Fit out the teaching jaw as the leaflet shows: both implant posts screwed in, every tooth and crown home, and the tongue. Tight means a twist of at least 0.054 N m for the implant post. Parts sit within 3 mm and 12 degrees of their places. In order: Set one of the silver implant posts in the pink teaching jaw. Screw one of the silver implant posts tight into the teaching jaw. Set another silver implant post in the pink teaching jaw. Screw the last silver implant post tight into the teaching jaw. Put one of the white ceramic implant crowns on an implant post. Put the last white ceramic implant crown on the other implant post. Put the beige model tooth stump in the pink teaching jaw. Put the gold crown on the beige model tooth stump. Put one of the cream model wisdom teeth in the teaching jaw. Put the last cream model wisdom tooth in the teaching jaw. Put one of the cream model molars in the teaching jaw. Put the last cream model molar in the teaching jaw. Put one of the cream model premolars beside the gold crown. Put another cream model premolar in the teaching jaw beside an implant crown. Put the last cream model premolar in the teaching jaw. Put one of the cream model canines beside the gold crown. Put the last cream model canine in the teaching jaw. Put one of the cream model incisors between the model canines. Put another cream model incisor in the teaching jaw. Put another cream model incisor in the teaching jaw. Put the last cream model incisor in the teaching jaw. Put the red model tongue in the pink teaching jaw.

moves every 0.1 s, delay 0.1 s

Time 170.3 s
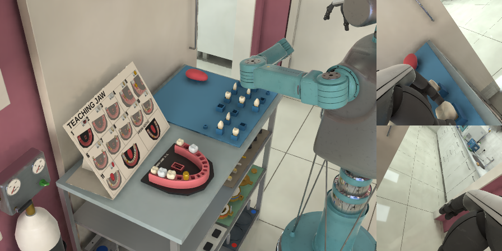C539 R658716693500600500449500586096t515488623i521606624m504606625e735702682 L574771663500600500588500452015t515474625i515433626m506456574e558713588

Lt500495498i500505498m500500499
Lt500494498i500507498m500500497
hold
Li501506499m500500497
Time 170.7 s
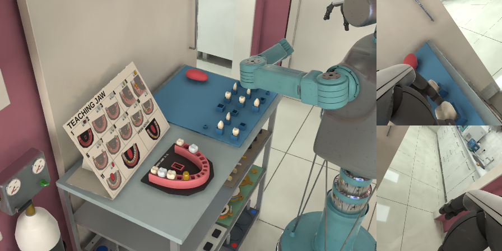C539 R658716693500600500449500586096t515488623i521606624m504606625e735702682 L574771663500600500587500452014t515474624i515434625m506456572e558713588

L500498500m500500497
L500489500m500500497
L499476499e495485500
L497464495500499500500m500500497e492478498
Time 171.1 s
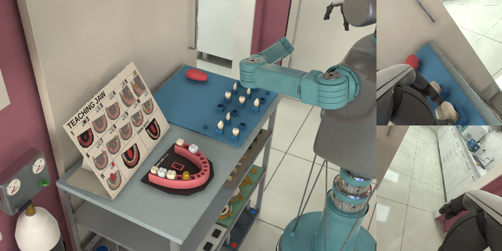C539 R658716693500600500449500586096t515488623i521606624m504606625e735702682 L574768663500600500587500451014t515474624i515434626m506456569e557712588

L493458489500496500500
L484465476500491500500
L476478464500486500500
L470490457500483499500e478494471
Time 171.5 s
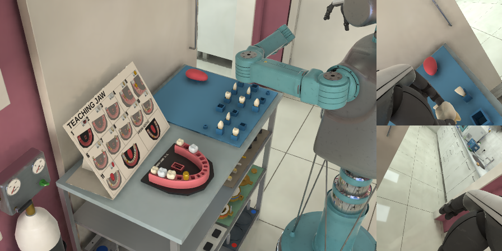C539 R659716693500600500449500586096t515488623i521606624m504606625e735702682 L569753656500600501591500459014t515474624i515434626m506456566e553704585

L469496455499483499500e478486469
L470499454499483500500e480477469
L470500454499482500500e482474468
L469501454499482500500e485476467
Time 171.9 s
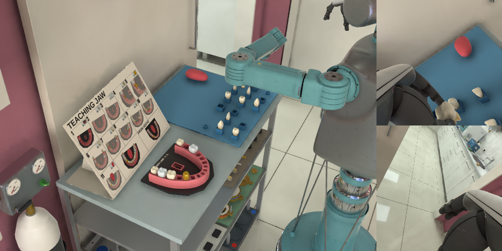C539 R658716693500600500449500586096t515488623i521606624m504606625e735702682 L556751637500600501599500483014t515474624i515434626m506456566e543699572

L469501454499482500500e487482466
L469501454499482500500e489488465
L470501454499482500500e491488464
L470500455499482500500e492490461
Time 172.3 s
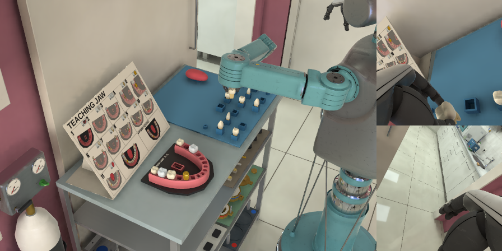C539 R658716693500600500449500586096t515488623i521606624m504606625e735702682 L542752618500600501600500509014t515474624i515434626m506456566e537691558

L470500455499483500500e494497461
L470500455499483500500e496501461
L469500455500482500500e498503459
L469500455500482500500e500503460
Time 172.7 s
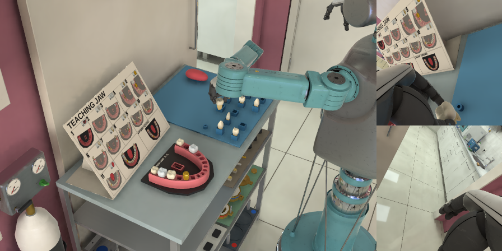C539 R658716693500600500449500586096t515488623i521606624m504606625e735702682 L529751600500600500594500534014t515474624i515434626m506456566e534689541

L470500454499483500500e502503462
Re500499500 L470500455499483500500e505502465
L470500455499483500500e506501466
L470500455500483500500
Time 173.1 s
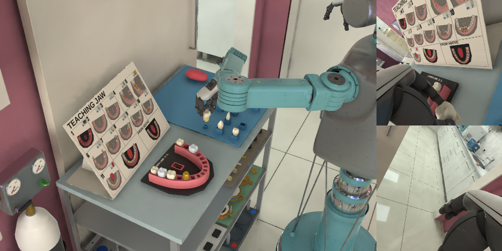C539 R658715694500600500449500586096t515488623i521606624m504606625e735702683 L516751581501600500583499556014t515474624i515434626m506456566e534691525

L471501456500483501500
L474500462499485501500
L479500468499488500500
L484502476500491500500
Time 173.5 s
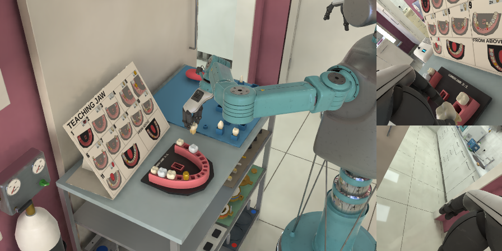C539 R658716693500600500449500586096t515488623i521606624m504606625e735702682 L504752564500600500568500574014t515474624i515434626m506456566e537692513

L488505483500493500500
L494504491
hold
hold
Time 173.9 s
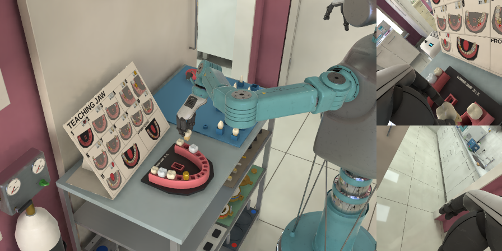C539 R658716693500600500449500586096t515488623i521606624m504606625e735702682 L500753557501600500561499579014t515474624i515434626m506456566e538693510

hold
L500503501497498503500
L500507501495496504500
L500514500496497503500
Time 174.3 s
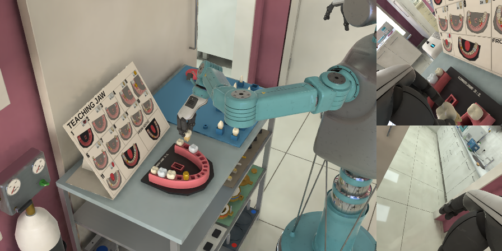C539 R658716693500600500449500586096t515488623i521606624m504606625e735702682 L500754557498600498560503580014t515474624i515434626m506456566e538693510

L500520500
L500522500
L500519500
L500516500e499501503
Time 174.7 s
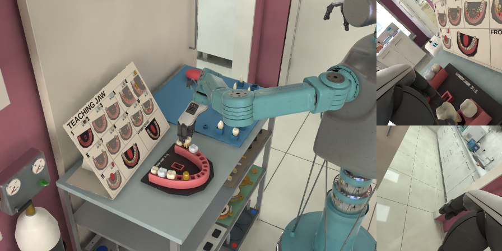C539 R658716693500600500449500586096t515488623i521606624m504606625e735702682 L499762557497600495558506581014t515474624i515434626m506456566e537695513

L500513500
L500510500
L500507500
hold
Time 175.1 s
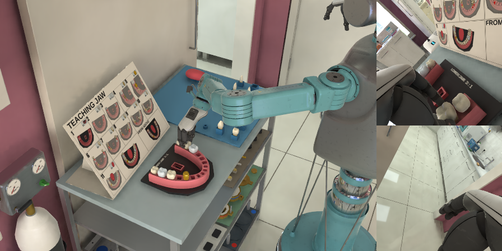C539 R659716693500600500449500586096t515488623i521606624m504606625e735702682 L500767557497600495558506581014t515474624i515434625m506456566e536696515

L499501500
hold
hold
L500502499t501496500i500504499m500500499
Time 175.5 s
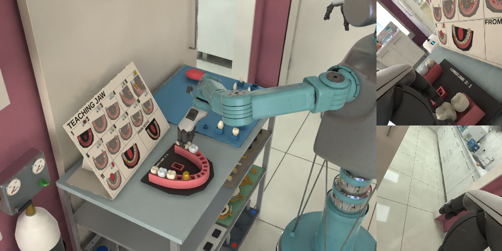C539 R659716693500600500449500586096t515488623i521606624m504606625e735702682 L499767558497600495558506581014t515474624i515435625m506456566e536696515

Lt500499500i500501500m500500499
Lt500501500i500499500m500500501
Li500498500m500500501
L500501500t500502500i500498500
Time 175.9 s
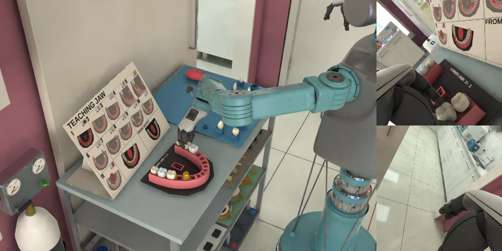C539 R659716693500600500449500586096t515488623i521606624m504606625e735702682 L499767557496600495558506581016t515476624i515434625m506456566e536696515

L500497500t500502500i500497500
L500486500t500505500i500494500m500500501
L500476501501501499500m500501503
L504473508502504499500t501502500m500500506
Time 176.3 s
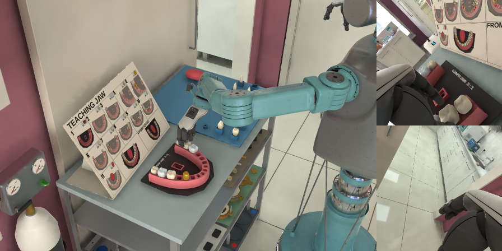C539 R658716693500600500449500586096t515488623i521606624m504606625e735702682 L499764557497600496558506581022t514479624i515429625m506456567e536696514

L508475516502508499500m500500506
L511484523501511499500
L513493528501513498500m500500502
L515499532501516498500e496495513
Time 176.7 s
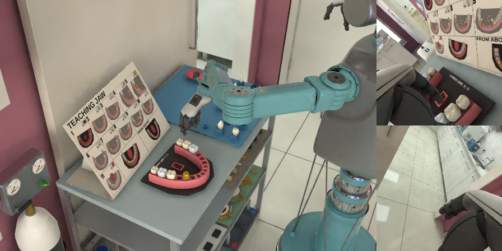C539 R659716693500600500449500586096t515488623i521606624m504606625e735702682 L503755565498600498568503573024t515480624i515427625m506457573e536693514

L517500535501518499500m500500501
L518500537501518499500
L519500539501519499500
L519500539500519500500
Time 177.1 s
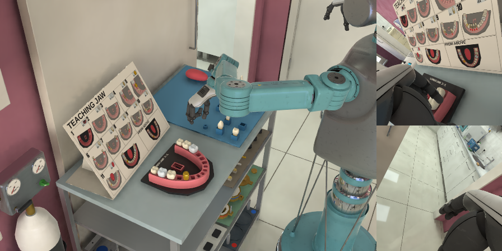C539 R659716693500600500449500586096t515488623i521606624m504606625e735702682 L511755580500600500585501553023t515480624i515427625m506457574e535692521

L519500539500519500500e496497523
L519500539500520500500e497496524
L519500539500520500500e498497524
L519500539501519500500e499498524
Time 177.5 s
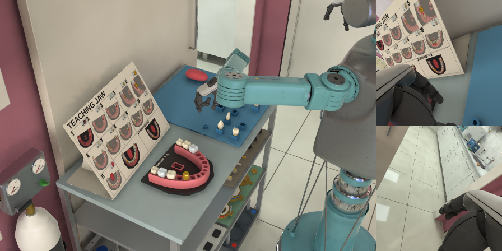C539 R658716694500600500449500586096t515488623i521606624m504606625e734703683 L519755596499600499596501527023t515480624i515427625m506457574e533691531

L519501539501519499500e500498524
L519500539500519499500e501498525
L519500539500519500500e502497526
L519500539500519500500
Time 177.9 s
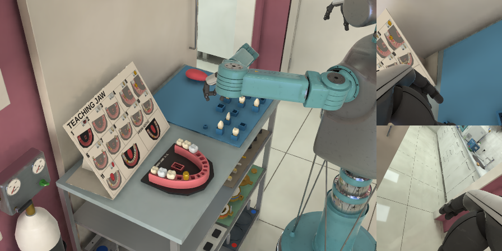C539 R658716693500600500449500586096t515488623i521606624m504606625e735702682 L528755612500600499600500499023t515480624i515427625m506457574e534690542

L518500539500519500500
L518501538501519500500
L518502537501519500500
L518506537501519500500e506501523
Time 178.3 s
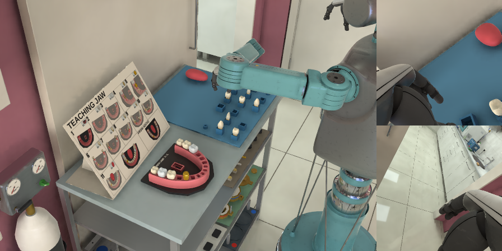C539 R658716693500600500449500586096t515488623i521606624m504606625e735702683 L536756628499600499596501472023t515480624i515427625m506457574e535690553

L517512534500517500500
L512519524500512500500
L506522513501507500500
L502514505
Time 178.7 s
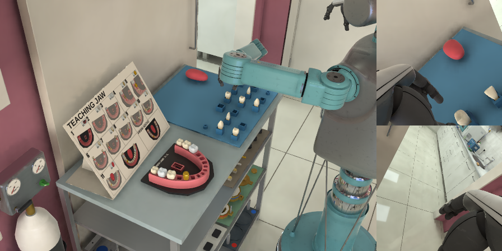C539 R659716694500600500449500586096t515488623i521606624m504606625e735702682 L543761641499600499588500452023t515480624i515427625m506457574e538692563

L501505501
hold
hold
L499507499500502499500t500497500i500503500
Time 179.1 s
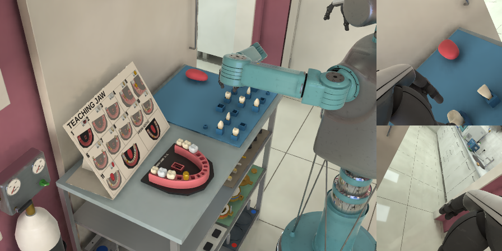C539 R659716693500600500449500586096t515488623i521606624m504606625e735702682 L543764641499600500587501451023t515480624i515427625m506457574e539695564

L499513499499504499500t500495500i500505500
L500516499500504499500i500505500
L500515500t500496500i500505500
L500511500t500496500i500505500
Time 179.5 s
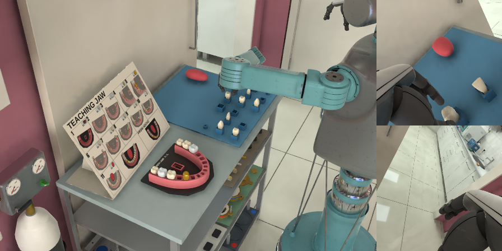C539 R658716693500600500449500586096t515488623i521606624m504606625e735702682 L543769641500600500585500447017t515476624i515431626m506457574e538697563

L500505500i500505500
L500501500t500496500i500506500
Lt499496500i500506500
Lt499500500i500502500
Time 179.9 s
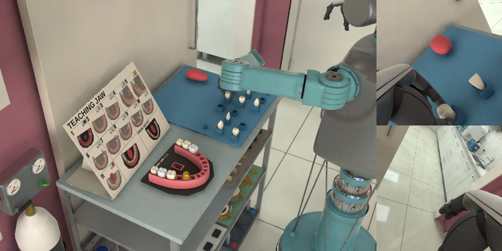C539 R659716693500600500449500586096t515488623i521606624m504606625e735702682 L543771641500600500585500447011t516472624i515437626m506457574e538699563

Lt500496499i500504498m500500499
Lt501494498i501506497m500500497
Lt501492498i501507498
L500498500m500500497
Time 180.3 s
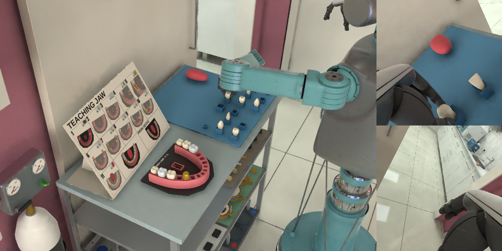C539 R658716693500600500449500586096t515488623i521606624m504606625e735702682 L543771641500600500585500447010t515472624i515438625m506456572e538699563

L500488500m500500497e499490499
L500476499m500500497e499483498
L498463494499501500500
L495457487499503500500t501494499m500500497
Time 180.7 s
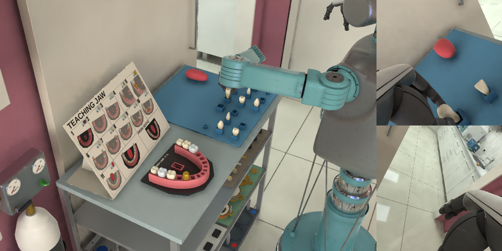C539 R658716694500600500449500586096t515488623i521606624m504606625e735702682 L543764641500600500585500447009t515472624i515438625m506456569e538695562

L489466472500508500500
L484479457500511500500
L481490450500513500500e494495435
L480495448500513499500e500499433
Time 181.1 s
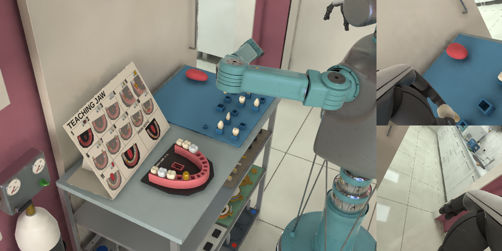C539 R658716693500600500449500586096t515488623i521606624m504606625e735702682 L537752627500600500578500437010t516472624i515438625m506456567e534689546

L481499448500514499500e506505431
L481500448500514500500e512508433
L480500448499513500500e517509438
L480500448499513500500e522510442
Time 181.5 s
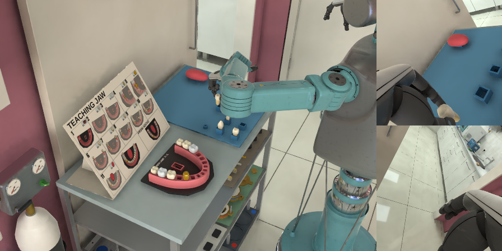C539 R658716693500600500449500586096t515488623i521606624m504606625e735702682 L528751605500600500563500423010t516472624i515438625m506456566e536690517

L481500448500514500500
L481500448500514500500
L480500448499514500500
L479500448499514500500
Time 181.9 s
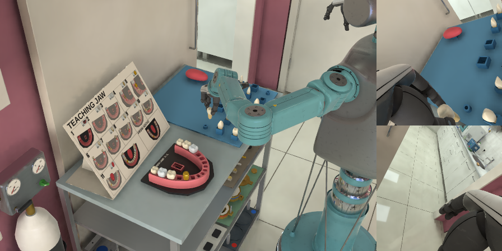C539 R659716693500600500449500586096t515488623i521606624m504606625e735702682 L520751584500600500547500412010t516472624i515438625m506456566e546695494

L480501448500514500500
L481500448500514500500
L481500448499514500500e518509485
L480500448499514500500e513510490
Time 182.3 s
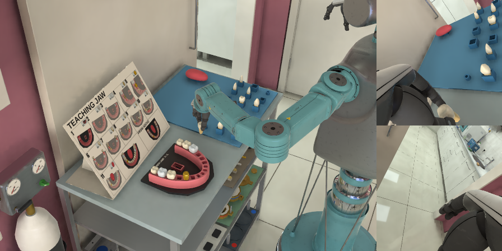C539 R659716693500600500449500586096t515488623i521606624m504606625e735702682 L511751562500600500529500404010t516472624i515438625m506456566e557699481

L480500448499514500500
L481500448499514500500
L481500448500514500500
L481500450500514500500
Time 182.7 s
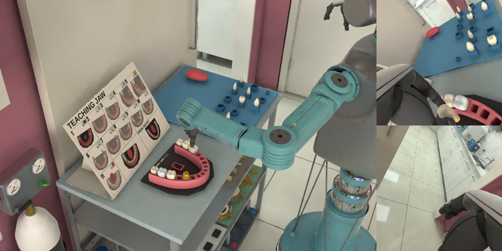C539 R658716693500600500449500586096t515488623i521606624m504606625e735702682 L502751540501600500510500400010t516472624i515438625m506456566e561702478

L482500456499512500500
L485501463498510500500t500493499m500499499
L489503472498508500500
L492504480499506501500
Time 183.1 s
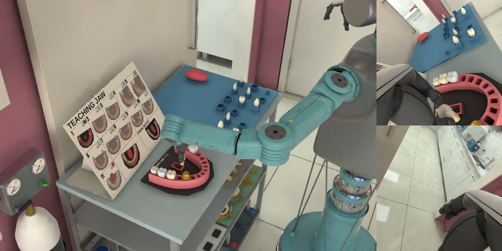C539 R658716693500600500449500586096t515488623i521606624m504606625e735702682 L495751522501600501493501400010t516472625i515438625m507456566e558701480

L495503489
L499502496499501500500
hold
L500500501
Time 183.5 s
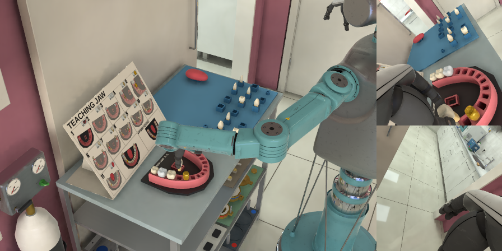C539 R658716693500600500449500586096t515488623i521606624m504606625e735702682 L494752518500600500489500401010t516472625i515438625m507455566e556700482

hold
hold
L500504502498503500500
L499508503496506501500
L499515502497505501500
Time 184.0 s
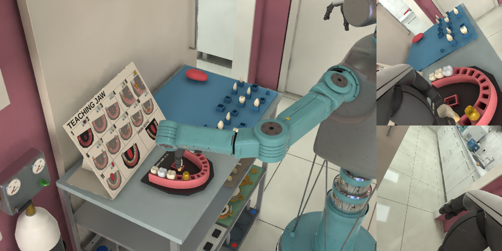C539 R659716693500600500449500586096t515488623i521606624m504606625e735702682 L493753519500600499488499401010t516472625i515438625m507455566e555699483

L500521501
L500523500
L500521500
L500517500
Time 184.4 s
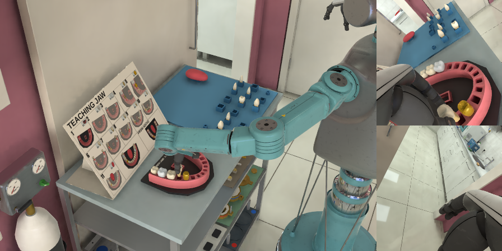C539 R658716693500600500449500586096t515488623i521606624m504606625e735702682 L493761519499600496483496401010t516472625i515438625m507455566e553699484

L500514500
L500510500
L500508499
L500504500
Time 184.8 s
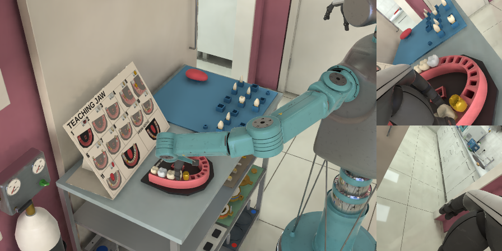C539 R658716693500600500449500586096t515488623i521606624m504606625e735702682 L493767519499600496483496401010t516472625i515438625m507455566e552699486

hold
hold
hold
L500501500t499496499i500503499
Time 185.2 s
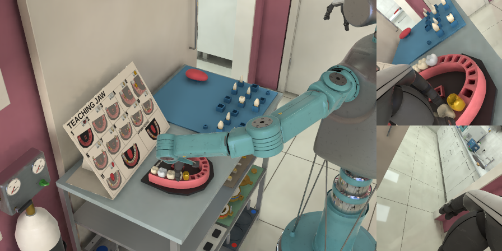C539 R659716693500600500449500586096t515488623i521606624m504606625e735702682 L493768519499600496483496401010t516472625i515438625m507455566e552699486

L500502500t499500500i500501500
Lt500501500i500499500
Lt500502500i500498500
L500500500t500502500i500497500
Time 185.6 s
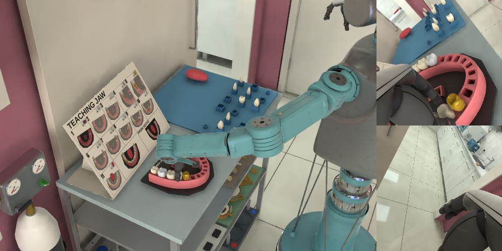C539 R659716693500600500449500586096t515488623i521606624m504606625e735702682 L493768519499600496483496401011t516473625i515438626m507455566e552699486

L500496500t500503500i500497500
L500487500501500500500i500495500m500501503
L500479499502500500500m500501505
L500472499503500499500m500499504
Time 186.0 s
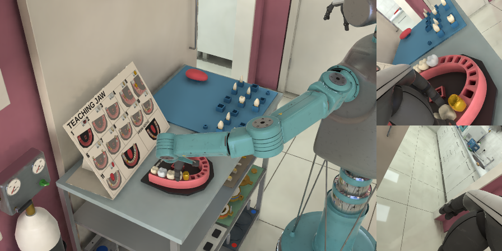C539 R658716693500600500449500586096t515488623i521606624m504606625e735702682 L493766519499600497483496401016t515476625i515434626m507456566e553699485

L500471500503500499500t500500499m500499503
L500480500m500500502
Lm500500502
Lm500500502
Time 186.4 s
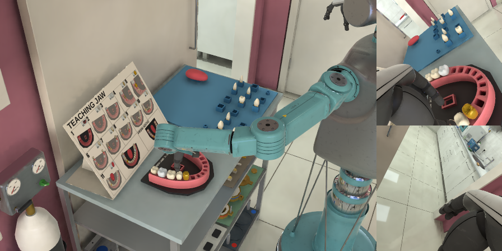C539 R658716693500600500449500586096t515488623i521606624m504606625e735702682 L493755519500600500483500401018t515476624i515431626m507455571e554699484

hold
B500499501
Lm500501501 B498492511
L500500500 B495478528
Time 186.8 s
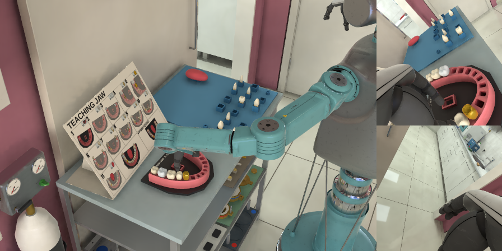C539 R658716694500600500448500586096t515488623i521606624m504606625e735702682 L494755519500600500484500401018t515476624i515431626m507456573e554699484

Lm500501501 B493464545
B492457554
B492458553
B493467542
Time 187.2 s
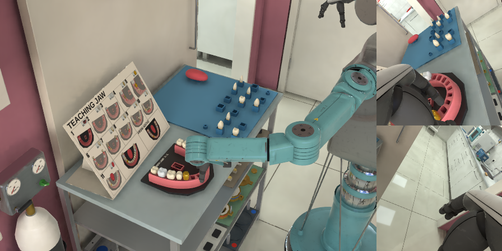C539 R654716700500600500437500578096t515488623i521606624m504606625e732702697 L515755504500600500497500400017t515476624i515431626m507457574e576699478

B496481524
hold
hold
hold
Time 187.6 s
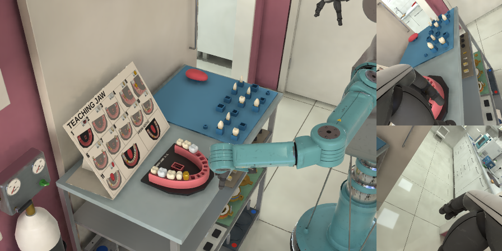C539 R652716703500600500433500574096t515488623i521606624m504606625e729702708 L525755499500600500504500400017t515476624i515431626m507457574e592699476

hold
hold
hold
hold
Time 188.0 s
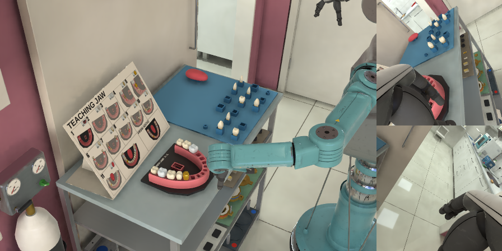C539 R652716703500600500433500574096t515488623i521606624m504606625e729702707 L525755499500600500503500400017t515476624i515431626m507457574e591699476

hold
hold
L503500511500496500500t500504501i500495500
L505500524500491500500
L509500537500487500500t500503500
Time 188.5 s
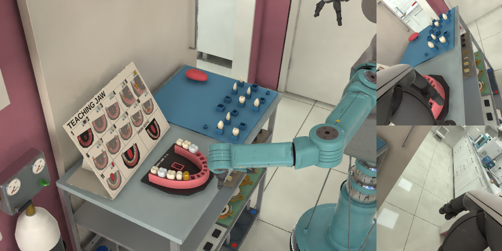C539 R652716703500600500433500574096t515488623i521606624m504606625e729702707 L525755500500600500505500400018t515477624i515430626m507457574e592699476

L511500546500484500500
L512499551500482500500
L512499552501481500500
L512500553501481500500e506501498
